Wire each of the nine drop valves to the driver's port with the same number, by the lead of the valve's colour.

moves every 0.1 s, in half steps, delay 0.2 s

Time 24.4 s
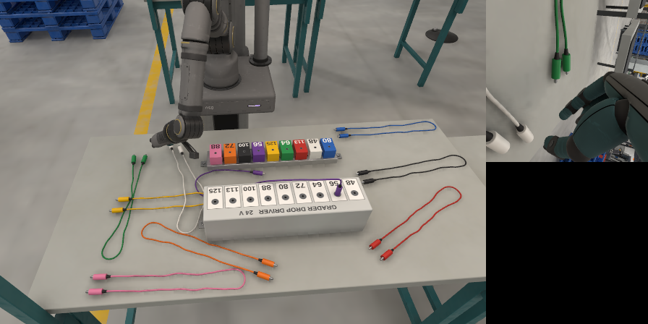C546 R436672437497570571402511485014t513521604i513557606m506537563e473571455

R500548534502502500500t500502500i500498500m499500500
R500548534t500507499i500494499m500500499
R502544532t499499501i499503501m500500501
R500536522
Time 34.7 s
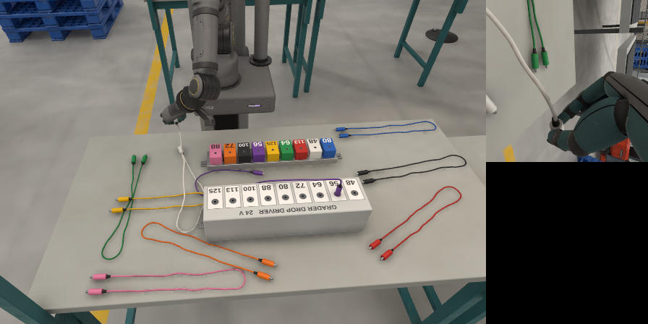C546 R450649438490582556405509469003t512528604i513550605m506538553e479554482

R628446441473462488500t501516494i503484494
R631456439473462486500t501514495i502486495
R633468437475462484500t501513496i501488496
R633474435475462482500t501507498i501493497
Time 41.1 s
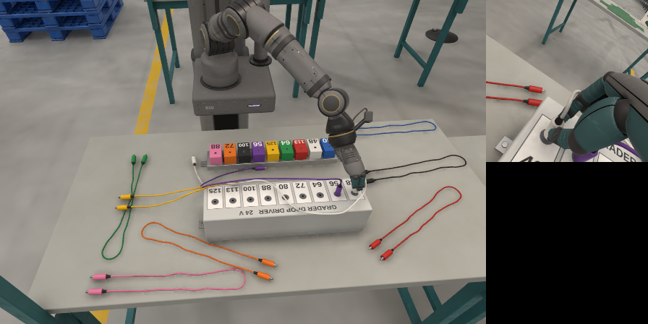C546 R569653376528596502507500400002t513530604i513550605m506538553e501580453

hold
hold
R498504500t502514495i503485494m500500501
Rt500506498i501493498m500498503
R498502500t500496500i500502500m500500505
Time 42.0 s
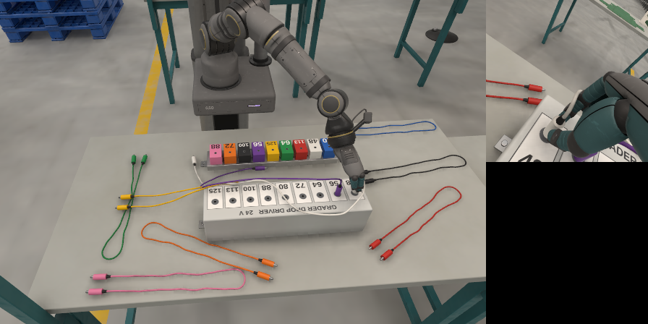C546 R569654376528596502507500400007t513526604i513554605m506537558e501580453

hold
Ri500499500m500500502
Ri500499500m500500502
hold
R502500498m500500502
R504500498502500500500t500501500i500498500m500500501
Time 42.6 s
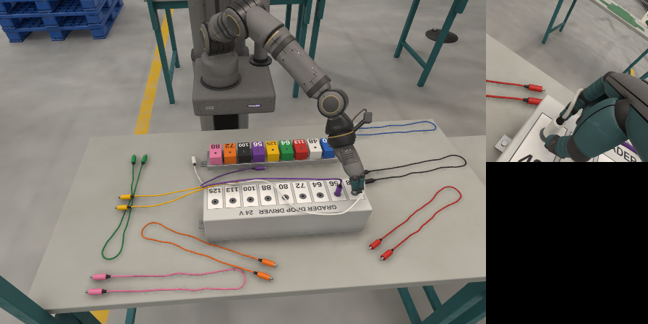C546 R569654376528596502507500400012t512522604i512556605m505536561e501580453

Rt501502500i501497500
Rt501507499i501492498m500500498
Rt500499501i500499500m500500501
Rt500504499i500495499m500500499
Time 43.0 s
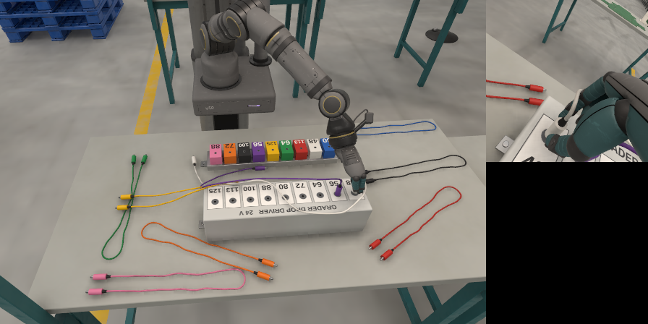C546 R570654376528596502507501400008t513525604i513553605m505536562e501581453

Rt501509498i502491498m500500498
Rt501514496i502487496
Ri502488496m500500497
Rt501512496i502488496m500500497
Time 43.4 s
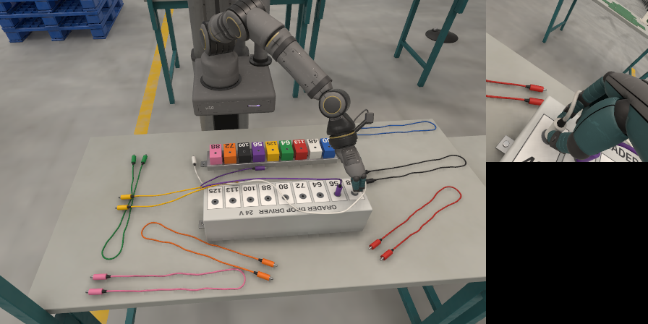C546 R570654376528596503507501400003t513527604i514549604m505536560e501581453

Rt501512496
Rm500500497
Rt501513496i501487495
hold
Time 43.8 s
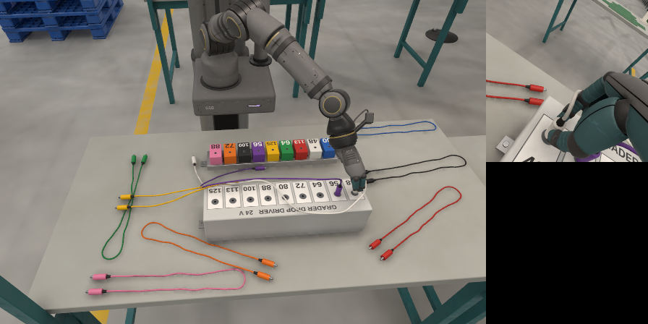C546 R570654376528596503507501400003t513528604i514549605m505536557e501581453

Rm500500498
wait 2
R498502500t502520492i504480491m500501499
R498506500t503526488i505475487
R498510500m500501499
R496512500t503526488i505475487
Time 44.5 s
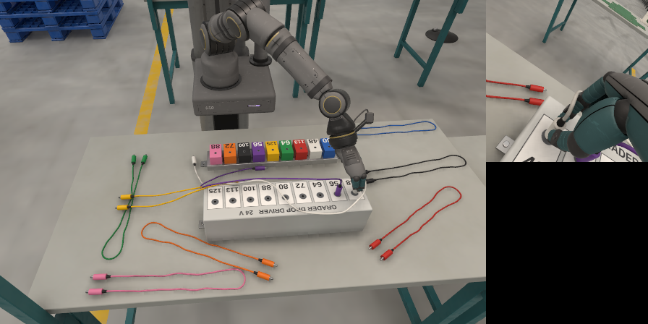C546 R570654376528596503507501400002t513528604i513549605m506537554e501581453

R496514500t503526488
R496516500i505474486
R496520500
R498522500
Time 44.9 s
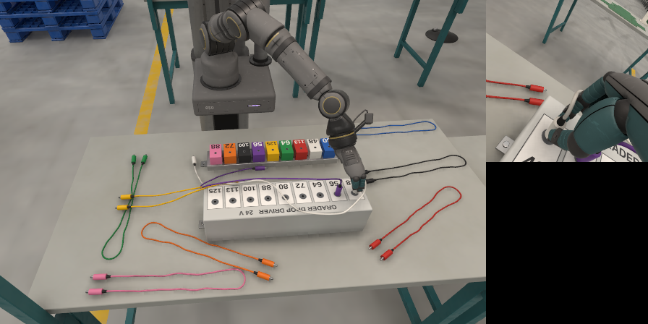C546 R570654376528596502507500400002t513529603i514549605m506538553e501581453

R498524500
R498524500
R498524500
hold
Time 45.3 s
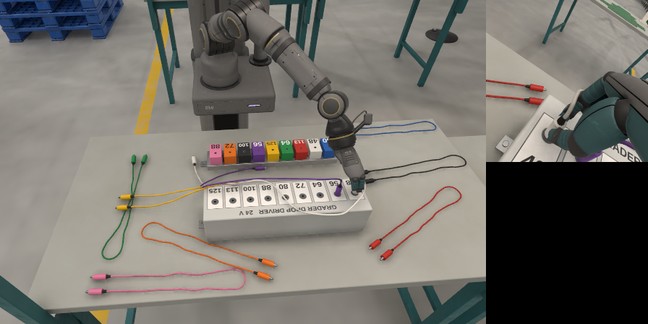C546 R569655376528596502507500400002t513529603i514549605m506538553e501581453

hold
R500510500t503526488i505474487
R500504500t502519493i503481492m500500502
R500502500t500505498i500496498m500497504
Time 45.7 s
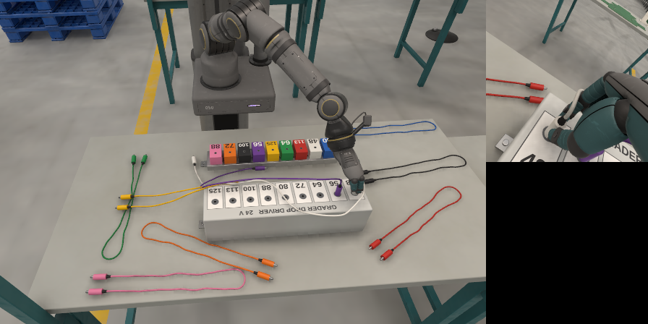C546 R569656376528596502507500400002t513529603i514549605m506538553e501582453

R498500500t499495501i499506500m500499508
R496484500t499493501i498507500e502490506
R490462499t500495501
R484422497t500494501i500506501
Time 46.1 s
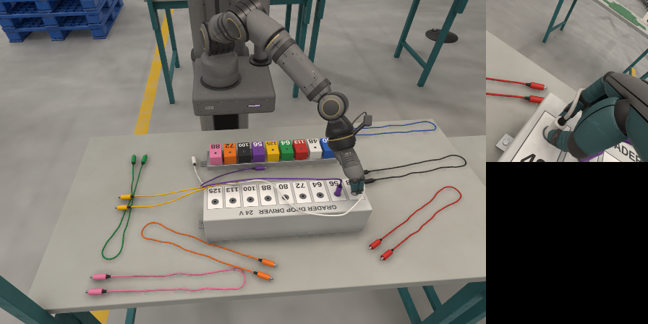C546 R569656376527596503507501400007t513526604i513553605m506536560e501581453

R480394499t500497500i500503500m500500502
R484388497
R490404499
R494436500
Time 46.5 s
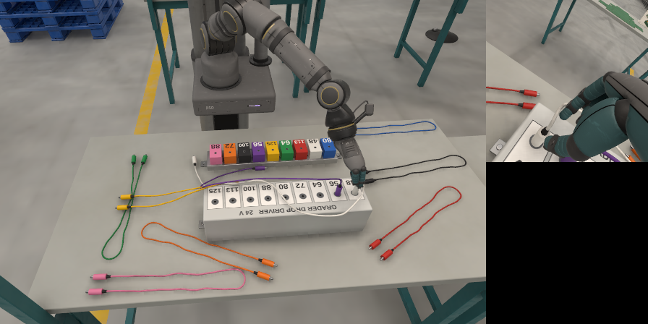C546 R567643376528596502507501400014t512521605i513558605m506537562e498576455

R496466500
hold
hold
hold
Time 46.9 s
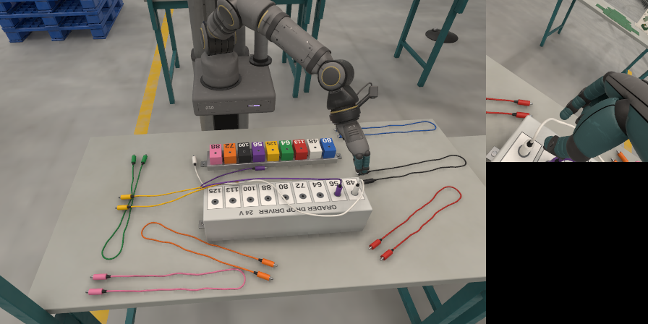C546 R567635376528596503507501400014t512521604i513558605m506537563e496574456

hold
B499500500
B497500500
B496500500
hold
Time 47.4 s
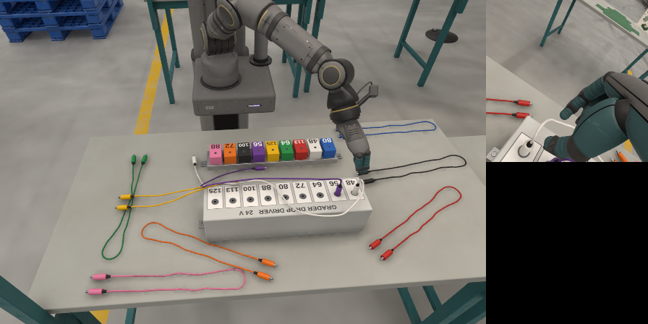C546 R567635376528596503507501400014t512521604i513558605m506537563e496574456

hold
hold
hold
hold
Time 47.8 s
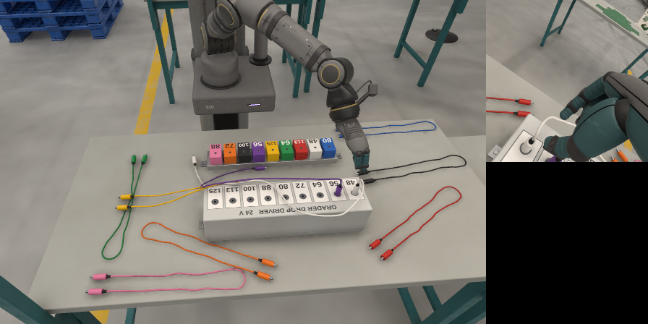C546 R567635377528596503507501400014t512521604i513558605m506537563e496574457

R481498481500508504500t500503500
R459498461499518508500t500506500i500496500
R425498453499532512500
R397496459499540516500t500505500
R375496485499546520500t500504500i500496500
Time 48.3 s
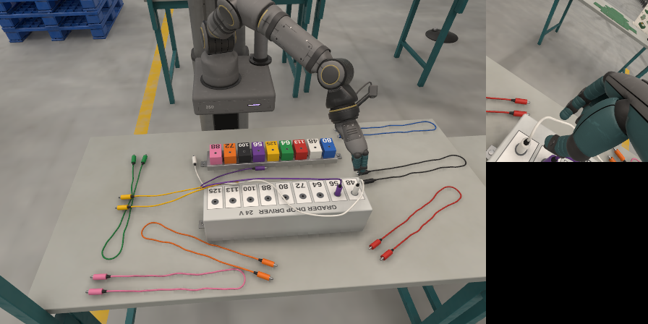C546 R565635375526597502504501400012t513523604i513557605m506537563e496575457

R363496513501550520500t500504500i500496500
R359498536502550522500t500504500i500496500
R358498552505552520500t500504500i500496500
R361502561505550520500i501496500
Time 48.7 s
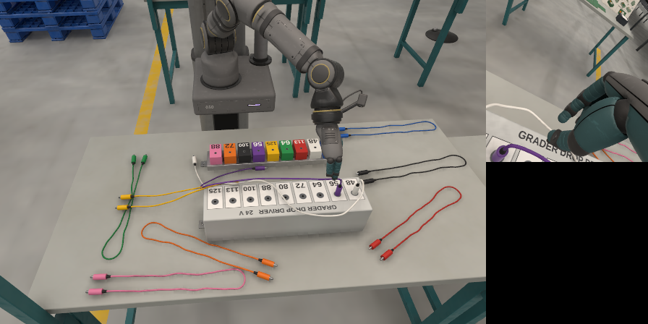C546 R545635371516599496478500402003t513529605i513552605m506537563e493569461

R363508567507552521500t500502499i500498499e486454555
R369516571509550521500t501511496i502489496m500500498
R372524575511552521500t500502499i500498499m499500500
R378534580511550519500t501510496i502491497m500500498
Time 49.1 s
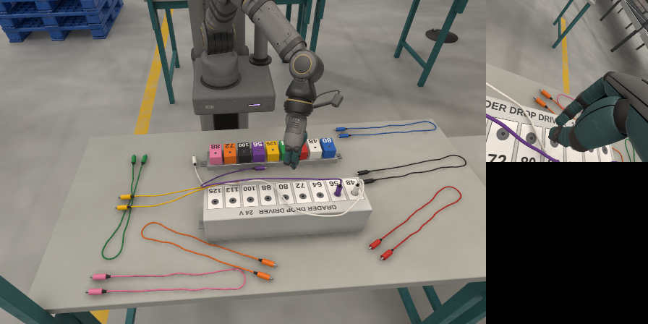C546 R524635380504600496453498412000t513533604i514548605m506537563e490562469

R384546584513552519500t500503499i500498499m500500497
R392556587515552517500t500500501i500500501
R400566589515552517500m500500497
R408576590517552515500t500501500m500500497
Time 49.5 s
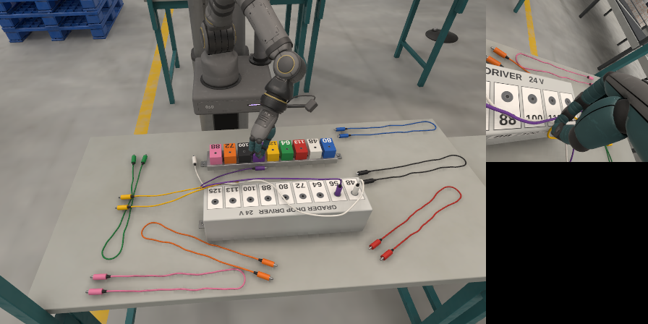C546 R505641392494600501431497427000t513536603i514545604m505537560e489559474

R412582588517550515500t500497501i500501501m500499503
R418592585519550513500m500499503
R424596579517548513500
R442592562515538509500t500499500m500501502
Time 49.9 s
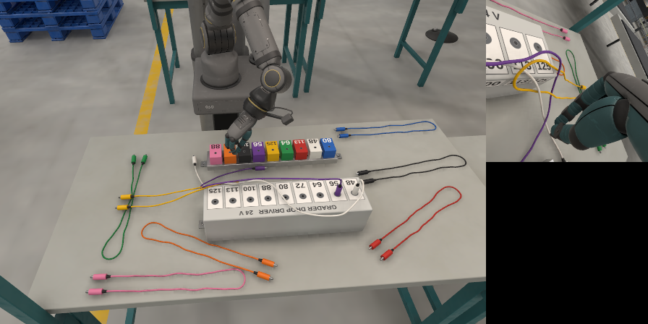C546 R491652407488599512414496448000t513534604i514546605m505536559e489560472

R459580543510526507500
R476554524
hold
hold
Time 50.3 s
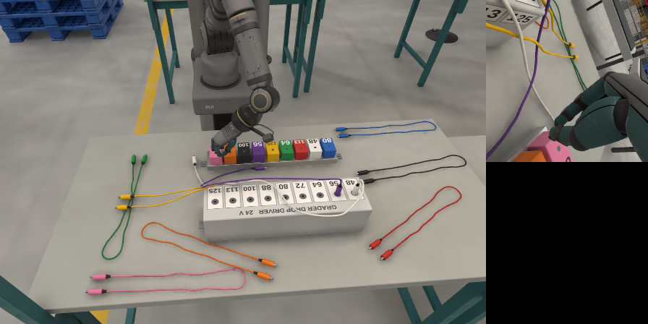C546 R482666416487597522406495466000t513532605i514547606m505537562e490564465

hold
hold
hold
R500512498
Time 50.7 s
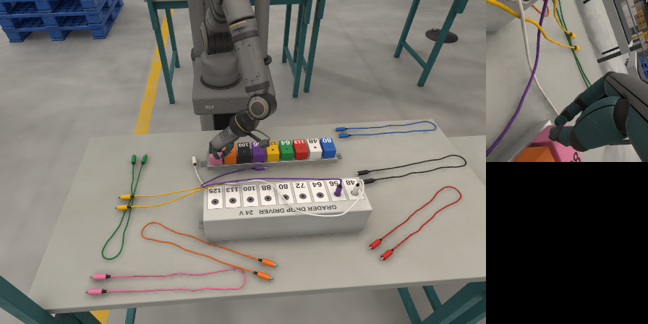C546 R481668417487597523406495467000t513532605i514547606m505537562e490565465

R500524498
R500534496
R500538496
R500538498
R500538498
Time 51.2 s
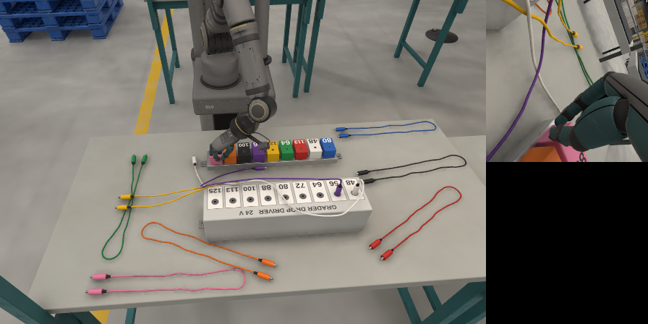C546 R481671417487597523406495467000t513532605i514547606m505537562e490566463

R500538498
R500540498
R500540500
R502538500
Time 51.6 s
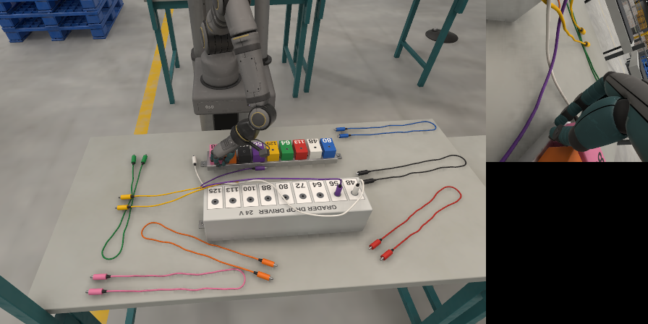C546 R481678417487597523406495467000t513532605i514547606m505537562e492571459

R512528503
R524514504
R534506504
R540502505e522508504
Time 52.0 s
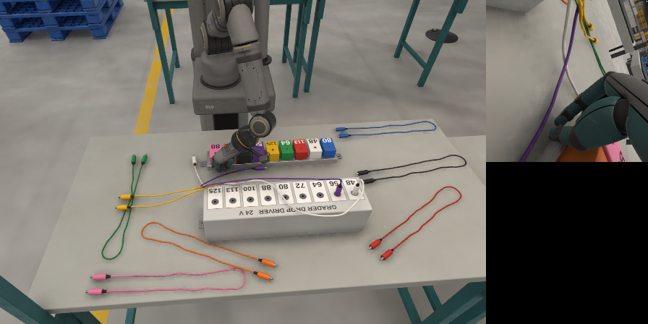C546 R482683417487597523406495467000t513532605i514547606m505537562e493573457

R542500505
R542500505
R540500505
R540500503t501498500
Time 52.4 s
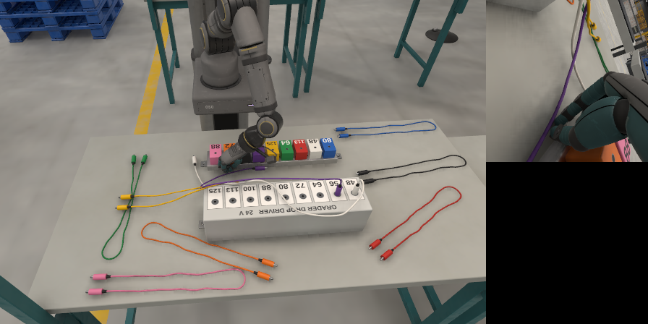C546 R488684417487597522406495467000t512533604i514547606m505537562e497575457

R540500503
R540500501
R540500495t500498501i499499499
R543500483
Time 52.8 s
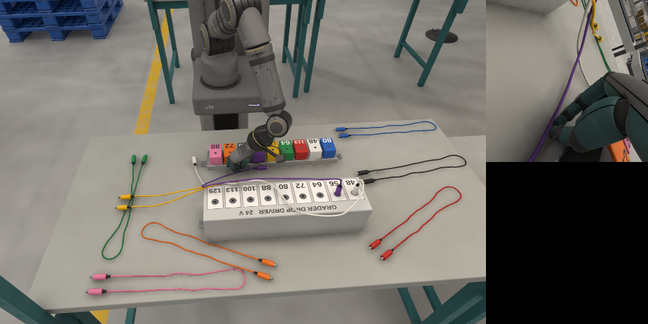C546 R495684418487597523406495467000t513532604i514547606m505537562e499576457

R534500472t500499501
R523502461
R511502455i500501500
R507498454t502500500
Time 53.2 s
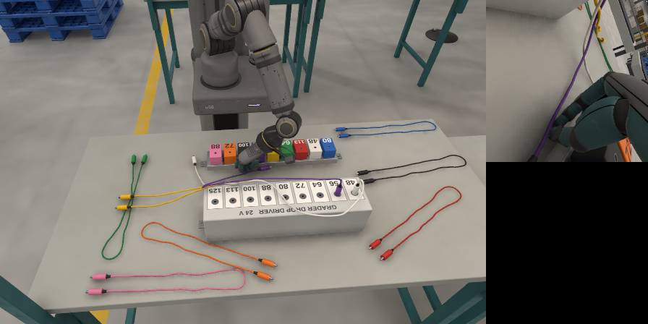C546 R500684416487597522406495467000t512532605i514546605m505537562e501578456

R502486468
R501468484
R498454498
R498446506t500501500
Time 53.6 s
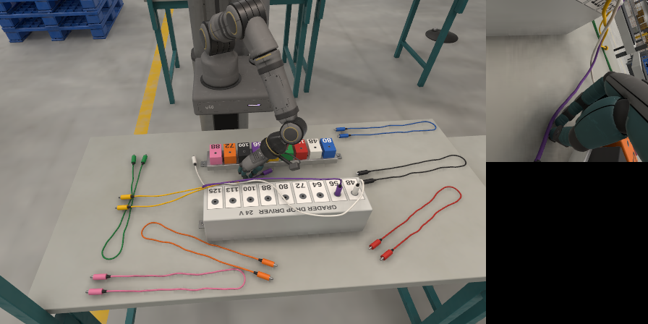C546 R502683410487596523406495467000t513531605i514547605m505537562e501581454

R497446508
R497446508t499497500i499503501
R498452506t499491500i499509501
R498460504t499489500i499511500
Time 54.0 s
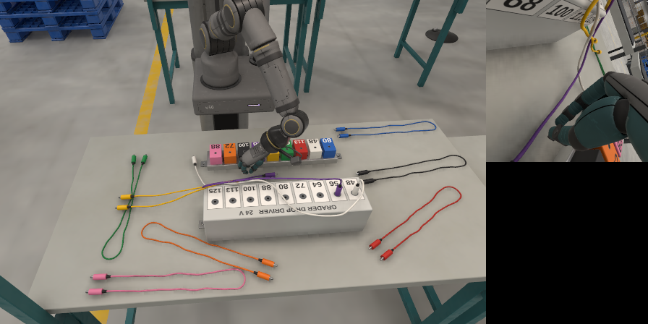C546 R502676410487597522406495467000t513532605i514547605m505537562e499577456

R498474502
hold
hold
hold
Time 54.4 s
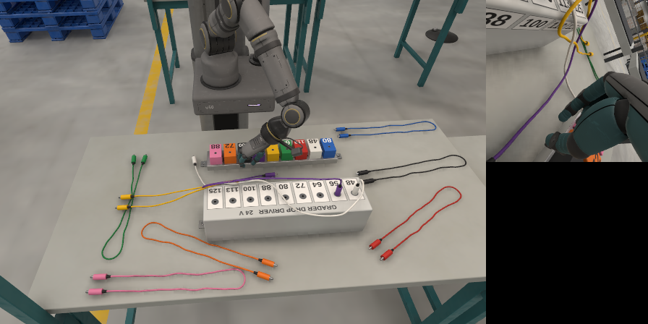C546 R502670411487597522406495467012t512523605i513556605m506537562e498573459

hold
hold
R498474498
R498446498
R498408500
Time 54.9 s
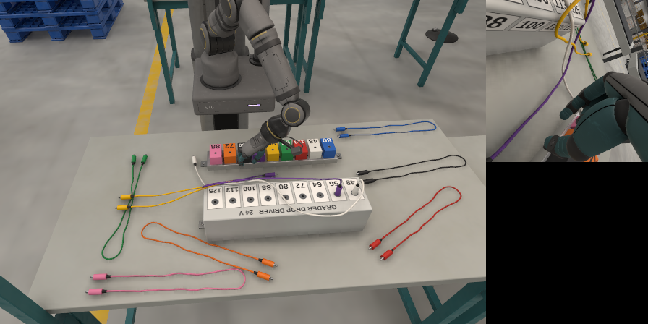C546 R502668411487597523406495467014t512521605i513558605m506537562e497572459

R498384502
R498368500
R498364500
R498380500
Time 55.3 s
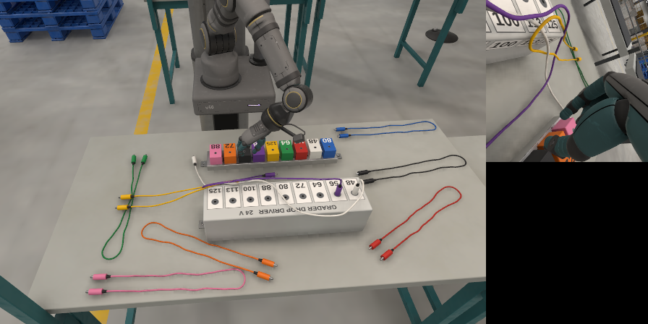C546 R502653411487597522406495467014t512521605i513558605m506537562e494566465

R500404500
R498438502
hold
hold
